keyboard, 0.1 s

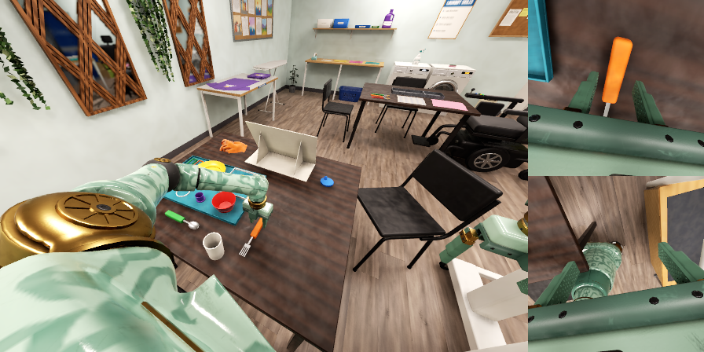R 437 368 147, 0 100 -1, 88 0 -47, 110. L -24 627 444, 0 100 1, 90 0 -43, 48. Base. Head 43 40. Camera 677, 0 64 77, 100 0 0

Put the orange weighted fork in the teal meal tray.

L> a1 f10
